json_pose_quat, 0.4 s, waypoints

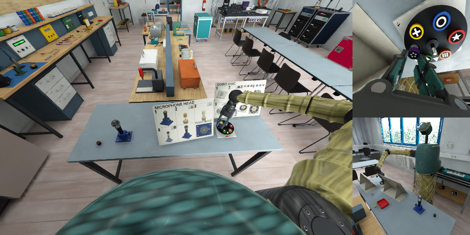R 586 -435 945, -25 28 -93, -74 -67 0, 26. Base. Head -10 50. Camera 126 -15 1655, 63 -11 -77, -17 -98 0
{"arm": {"position": [0.586, -0.435, 0.945], "rotation": [0.077, -0.898, 0.398, 0.173], "gripper": 0.026}, "base": [0.000, 0.000, 0.000], "head": [-0.176, 0.873]}

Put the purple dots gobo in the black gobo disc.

{"arm": {"position": [0.586, -0.436, 0.931], "gripper": 0.000}, "base": [0.000, 0.000, 0.001]}
